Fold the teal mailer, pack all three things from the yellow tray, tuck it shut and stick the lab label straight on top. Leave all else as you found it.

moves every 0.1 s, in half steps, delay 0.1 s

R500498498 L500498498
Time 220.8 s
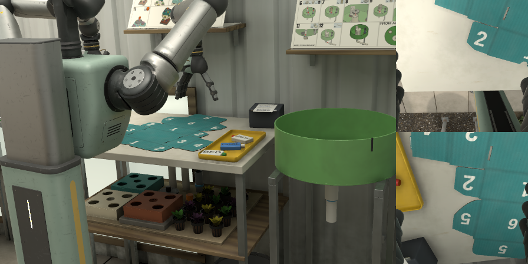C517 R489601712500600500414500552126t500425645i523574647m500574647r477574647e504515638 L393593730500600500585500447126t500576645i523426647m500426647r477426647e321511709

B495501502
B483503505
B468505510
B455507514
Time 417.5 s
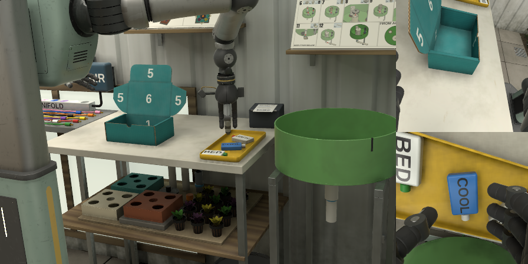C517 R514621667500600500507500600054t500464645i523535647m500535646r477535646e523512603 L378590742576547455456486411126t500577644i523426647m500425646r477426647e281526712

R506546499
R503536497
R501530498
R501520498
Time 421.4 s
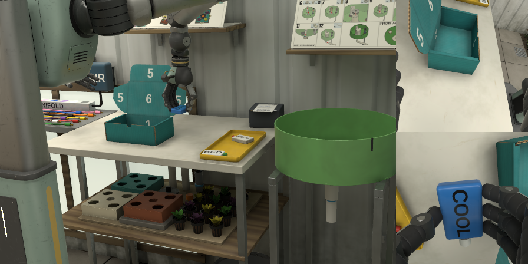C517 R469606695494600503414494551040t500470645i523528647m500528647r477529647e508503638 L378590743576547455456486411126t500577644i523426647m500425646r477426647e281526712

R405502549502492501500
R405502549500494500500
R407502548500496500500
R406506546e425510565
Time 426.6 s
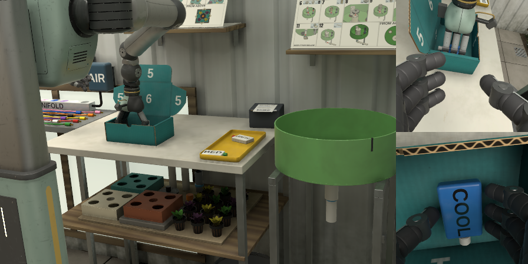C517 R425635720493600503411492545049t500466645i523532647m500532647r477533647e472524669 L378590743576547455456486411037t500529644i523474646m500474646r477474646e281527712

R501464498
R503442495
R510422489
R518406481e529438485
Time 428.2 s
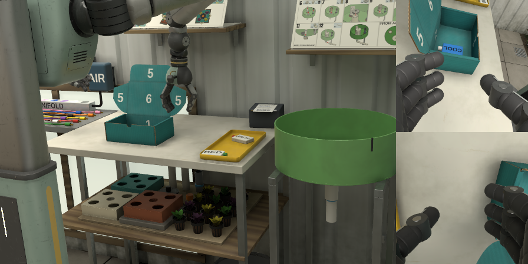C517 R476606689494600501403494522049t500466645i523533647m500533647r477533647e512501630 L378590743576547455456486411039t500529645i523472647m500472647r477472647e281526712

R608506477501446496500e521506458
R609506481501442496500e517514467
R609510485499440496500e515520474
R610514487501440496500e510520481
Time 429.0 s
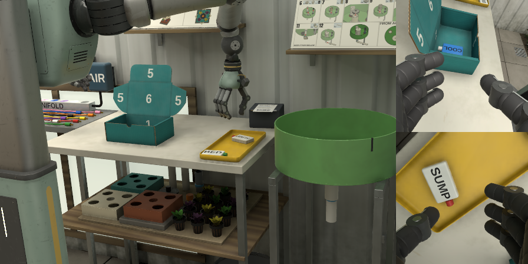C517 R522612682498600499416498445049t500466645i523533647m500533647r477533647e519507616 L378590743576547455456486411039t500529645i523472647m500472647r477472647e281526712

R531512501501480498500
R510504500
hold
R498498499
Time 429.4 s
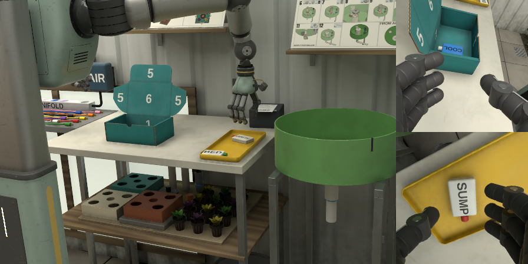C517 R531616683499600499427499431049t500466645i523533647m500533647r477533647e519510617 L378590743576547455456486411039t500529645i523472647m500472647r477472647e281527712

hold
R498504500t500498500i500502500m500502500r500502500
R497512503
R493528506i500502500m500502500
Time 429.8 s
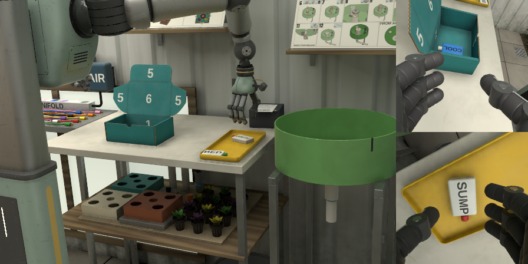C517 R531617683499600500427499432050t500465645i523533647m500533647r477533647e519511618 L378590743576547455456486411039t500529645i523472647m500472647r477472647e281527712

R488546509
R487554507
R491550506
R495540503
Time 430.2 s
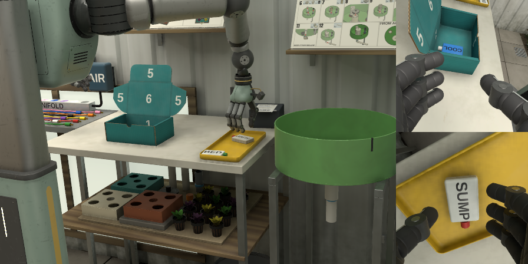C517 R529626685499600499427499432052t500464645i523534647m500534647r477534647e518516622 L378590743576547455456486411039t500529645i523472647m500472647r477472647e281527712

R496534501
R498526500
R500516498
R500508498
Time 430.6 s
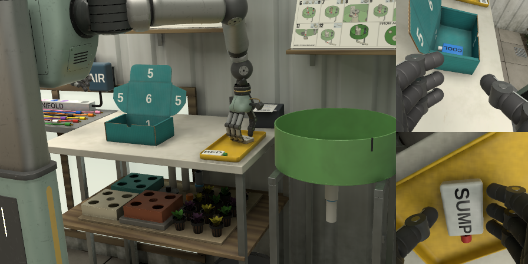C517 R528634686499600499427499432052t500464645i523534647m500534647r477534647e517520625 L378590743576547455456486411039t500529645i523472647m500472647r477472647e281527712

hold
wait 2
Rt500503500i500496500m500497500r500496500
Rt500505500i500495500m500495500r500495500
Ri500495500m500495500r500495500
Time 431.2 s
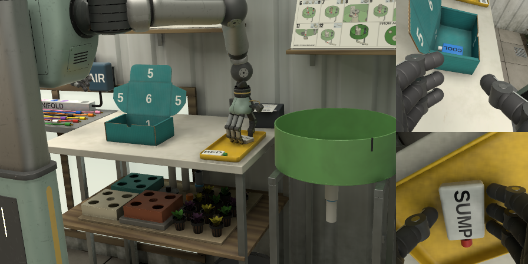C517 R528635686500600500427499432052t500464645i523534647m500534647r477534647e517521625 L378590743576547455456486411039t500529645i523472647m500472647r477472647e281527712

Rt500505500i500495500m500495500r500494500
Rt500505500i500496500m500495500
Rt500503500i500499500m500499500r500499500
Rt500508498i500497499m500497499r500497499
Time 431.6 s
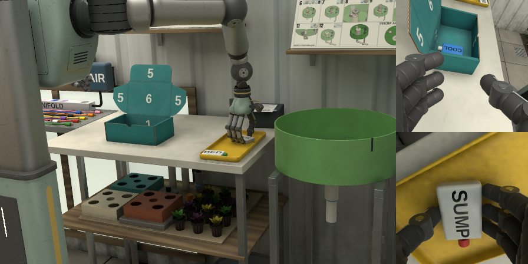C517 R528635686500600500427499432041t500469645i523529647m500529647r477528647e517521625 L378590743576547455456486411039t500529645i523472647m500472647r477472647e281527712

Rt500513496i500494498m500495498r500494498
hold
Rt500513497i500492499m500493499r500492499
Rr500492498
hold
R500492498
R500482498
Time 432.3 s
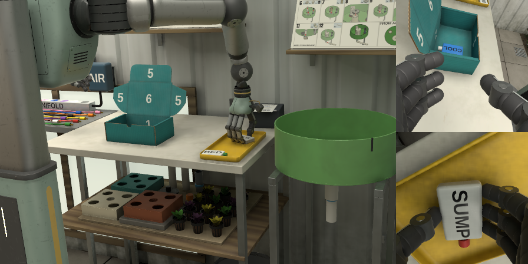C517 R528634686500600499427499432040t500470645i523528647m500528647r477528646e517521625 L378590743576547455456486411039t500529645i523472647m500472647r477472647e281527712

R500466498
R500448498
R485434497502508500500
R459428499501522498500
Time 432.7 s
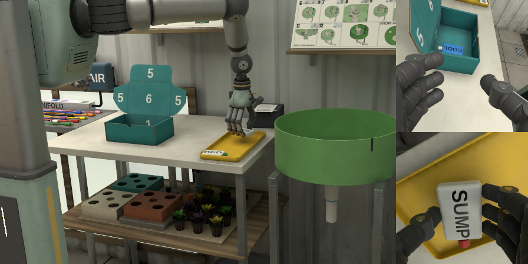C517 R528626686500600500427500432040t500470645i523528647m500528647r477528646e517517623 L378590743576547455456486411039t500529645i523472647m500472647r477472647e281527712

R432434499500538498500
R410446502500550498500e499478502
R402458502500556498500e493482514
R396464504501562498500
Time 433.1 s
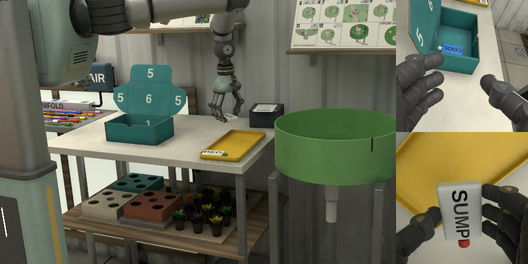C517 R509612687502600501407502462040t500470645i523528647m500528647r477528646e518510620 L378590742576547455456486411039t500529645i523472647m500472647r477472647e281527712

R402470500500568498500e486490530
R405472497500572498500e480476539
R406478501499570496500e473468551
R403484508500564498500e465476562
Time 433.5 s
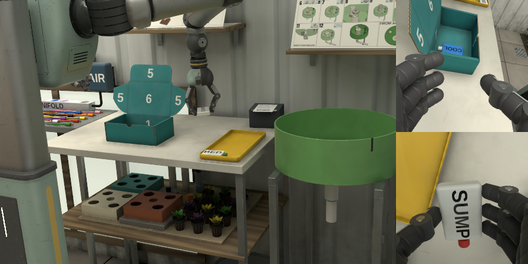C517 R491607687504600500400504506040t500470645i523528647m500528647r477528646e516508624 L378590743576547455456486411039t500529645i523472647m500472647r477472647e281527712

R399490524500552498500e454476574
R402496537500534498500e445486581
R404500545500520500500e440500580
R406502546500512500500e439508574
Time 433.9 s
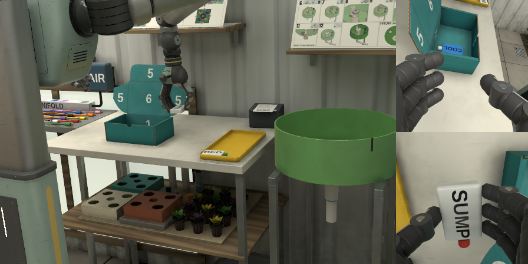C517 R469606694505600498408505538040t500470645i523528647m500528647r477528646e507503640 L378590743576547455456486411039t500529645i523472647m500472647r477472647e281526712

R407504548500508500500e431508574
R409506550500506502500e422496570
R424506544502504501500e425496558
R450506530502502500500e445500539
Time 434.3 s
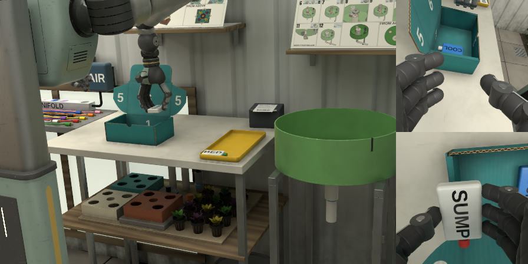C517 R449607705504600497410505544040t500470645i523528647m500528647r477528646e492503656 L378590743576547455456486411039t500529645i523472647m500472647r477472647e281526712

R473504515e470506521
R491500504
hold
hold
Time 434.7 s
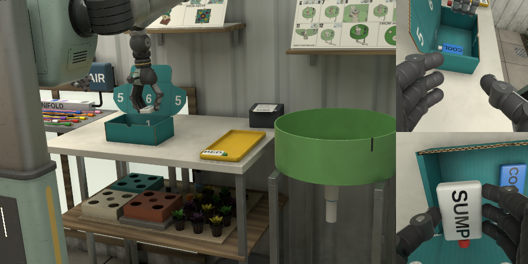C517 R443608709505600498411505545040t500470645i523528647m500528647r477528646e484503661 L378590743576547455456486411039t500529645i523472647m500472647r477472647e281526712

hold
R494510501
R488526509
R484548512
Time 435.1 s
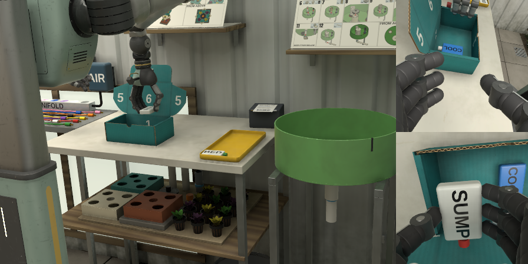C517 R443610710505600498411505545040t500470645i523528647m500528647r477528646e484504662 L378590743576547455456486411039t500529645i523472647m500472647r477472647e281526712

R483566514
R490580509
R497578505
R500562500i500493498r500494499
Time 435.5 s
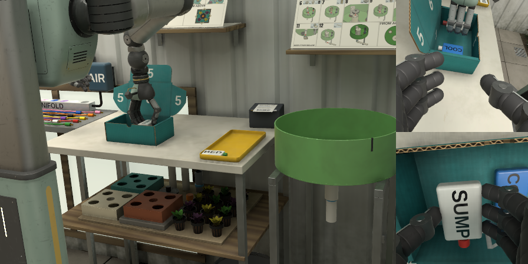C517 R440627713505600497411505545040t500470645i523528647m500528647r477528646e478517666 L378590743576547455456486411039t500529645i523472647m500472647r477472647e281526712

R501542498e484524510
R501524496e489516507
R501514498e493510504
R501506498e496506501
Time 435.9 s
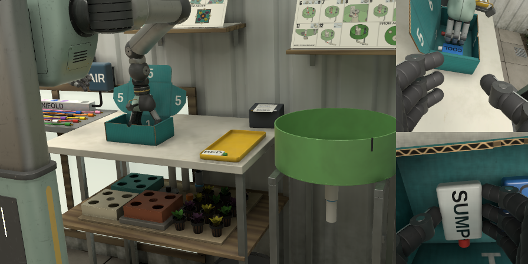C517 R440634713505600498411505545040t500470645i523528647m500528647r477528647e476520667 L378590743576547455456486411039t500529645i523472647m500472647r477472647e281526712

hold
hold
hold
R501498496500502500500t500507498i500496499m500497499r500497499
Rt500499500i500499500m500499500r500499500
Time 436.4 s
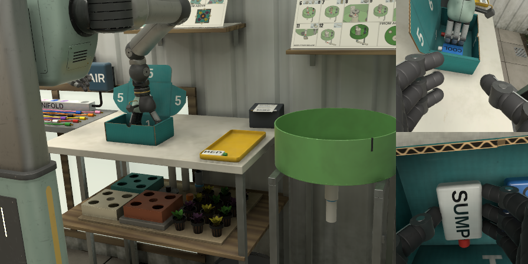C517 R440635713505600498411505545040t500470645i523528647m500528647r477528647e476521667 L378590743576547455456486411039t500529645i523472647m500472647r477472647e281526712

Ri500501500m500501500r500501500
hold
Rt500500499i500502500m500501500r500501500
Rt500499500m500502500r500502500
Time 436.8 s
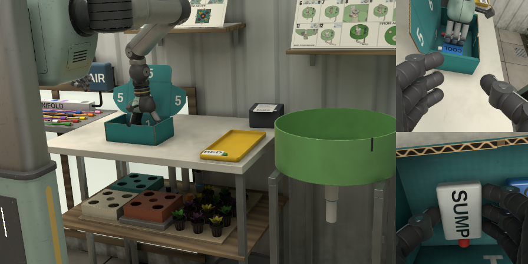C517 R440635713505600498411505545043t500468645i523529647m500529647r477529647e476521667 L378590743576547455456486411039t500529645i523472647m500472647r477472647e281526712

Rt500497500i500503500m500503500r500503500
Rt500497500
Rt500498500
R500498498t500500501
Rt500501500i500501500m500501500r500501500
Rt500501500
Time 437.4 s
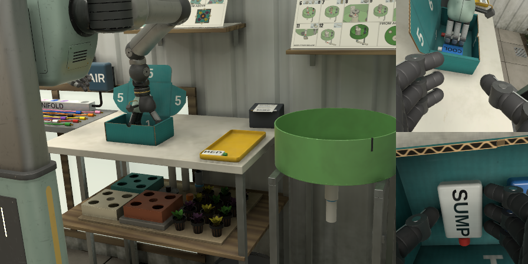C517 R440635713505600498411505545049t500466645i523532647m500532647r477532647e476521667 L378590743576547455456486411039t500529645i523472647m500472647r477472647e281526712

R501492498i500501500r500501500
R501482498t500499500
R501462496
R503440495
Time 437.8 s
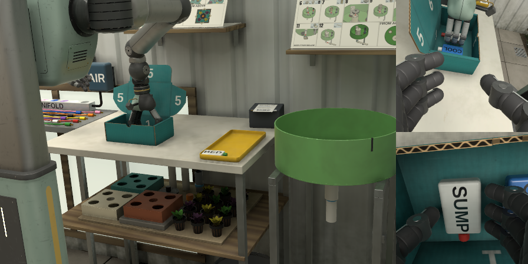C517 R440631713505600498411505545049t500466645i523533647m500532647r477533647e477518667 L378590743576547455456486411039t500529645i523472647m500472647r477472647e281526712

R510420489
R520406479
R541412466500504500500e546442467
R569440451500510500500e564454450
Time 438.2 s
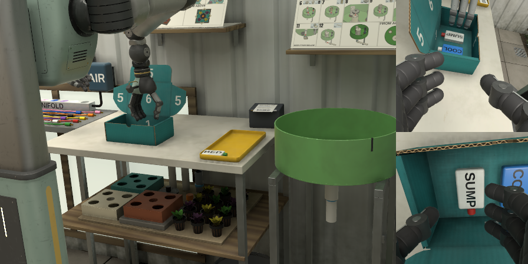C517 R443614710505600498411505546049t500465645i523533647m500532647r477533647e482509664 L378590743576546455456486411039t500529645i523472647m500472647r477472647e281526712

R587462441498514500500e576468437
R594476437499518502500e574482431
R594484435500524502500
R591490432500530500500
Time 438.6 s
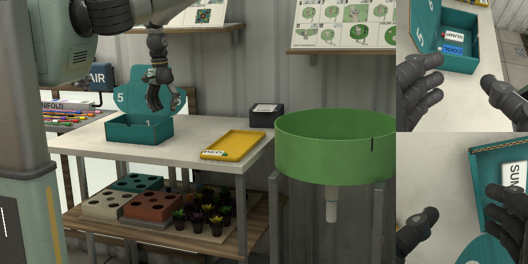C517 R461607698503600498417504556049t500465645i523533647m500532647r477533647e498501650 L378590743576547455456486411039t500529645i523472647m500472647r477472647e281526712

R588496426500540500500
R580502420500554500500
R573504415502566501500e554512405
R563506418502572501500e546510405
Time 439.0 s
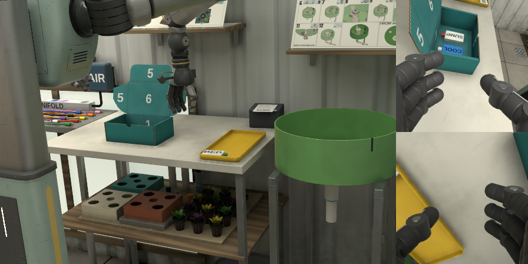C517 R479606682502600498442503581049t500465645i523533647m500532647r477533647e513503630 L378590743576547455456486411039t500529645i523472647m500472647r477472647e281527712

R557510417502574500500
R554514414502574500500
R550520414502574500500
R546532415502574500500
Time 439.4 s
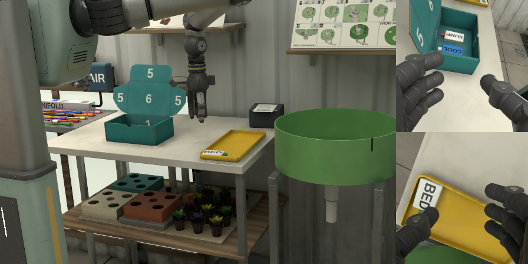C517 R492609664500600499494501600049t500465645i523533647m500532647r477533647e522506607 L378590743576547455456486411039t500529645i523472647m500472647r477472647e281526712

R537536428502562500500
R523528449500544500500
R510516471500526500500e501502477
R504506489e499498496
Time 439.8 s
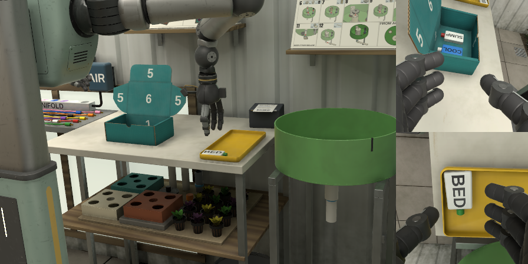C517 R499616650500600500534500594049t500465645i523533647m500532647r477533647e524513589 L378590742576547455456486411039t500529645i523472647m500472647r477472647e281526712

hold
hold
hold
R498504490498500500500t500498500i500502500m500503500r500502500
R496512482494500501500
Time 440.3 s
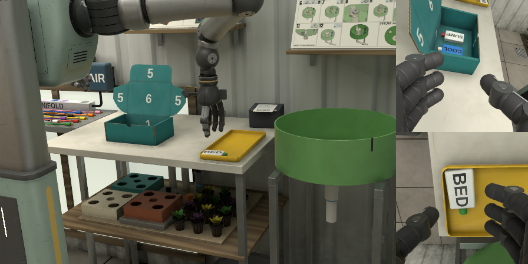C517 R499616650500600500536500593049t500465645i523533647m500532647r477533647e524512588 L378590743576547455456486411039t500529645i523472647m500472647r477472647e281526712

R491526471491500504500m500502500r500502500
R489536461487500505500
R491542461487500505500
R493542471491500504500
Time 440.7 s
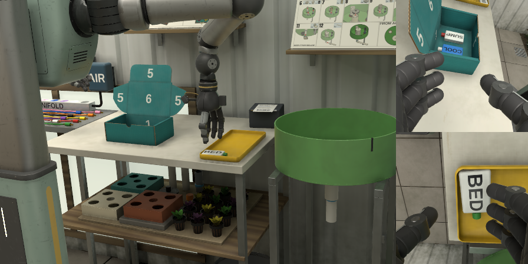C517 R497622644497600493536507593053t500464645i523534647m500535647r477534647e524514589 L378590743576547455456486411039t500529645i523472647m500472647r477472647e281526712

R496536484
R499526494
R500516498
R500510498e499512504
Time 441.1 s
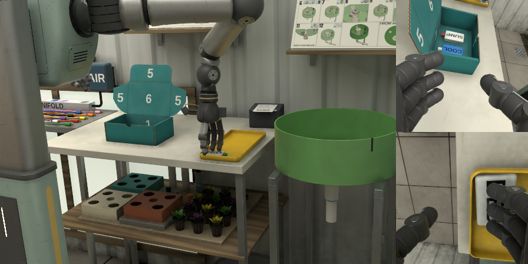C517 R496630640495599489536512592053t500464645i523534647m500535647r477535647e524518592 L378590743576547455456486411039t500529645i523472647m500472647r477472647e281526712

R500506498i500501500e499512504
Re499510504
R502504501i500502500
R505504505r500502500
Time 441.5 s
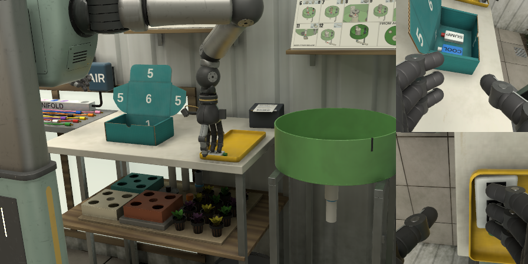C517 R497630640496599489536511593052t500464645i523533646m500534646r477534646e524519591 L378590742576547455456486411039t500529645i523472647m500472647r477472647e281526712

R509504512i500503501m500503501r500503501
R512504518r500504501
R515504521i500504501m500504501
R513504520m500504501r500504501
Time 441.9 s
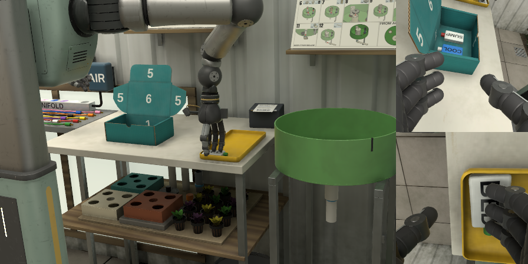C517 R498630643496599490536511593052t500464645i523533646m500533646r477533646e524519593 L378590742576547455456486411039t500529645i523472647m500472647r477472647e281526712

R512504516m500504501r500505501
R508504508i500504501m500505501
Ri500504501
R502504500
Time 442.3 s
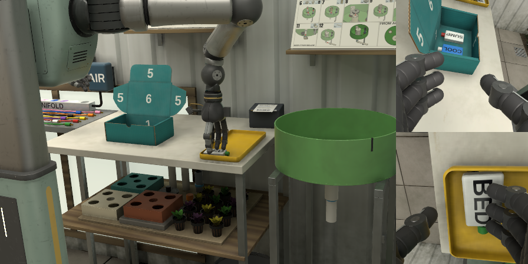C517 R500630647496599490536511593052t500464645i523535646m500534647r477534646e524519595 L378590743576547455456486411039t500529645i523472647m500472647r477472647e281526712

R501500498498500500500r500504501
R501490498
R500474500500500500500
R497456505504500499500i500499500m500499500r500499500
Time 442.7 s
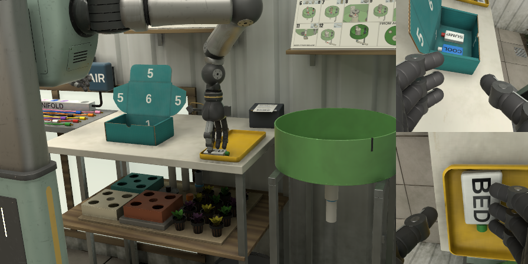C517 R501629647496599489536512593056t500464645i523538647m500538647r477538647e524519595 L378590743576547455456486411039t500529645i523472647m500472647r477472647e281526712

R494446518509500496500i500498499m500498499r500497499
R491446531515500494500i500497499m500497499
R492460528513500495500e498482500
R494476518509500496500
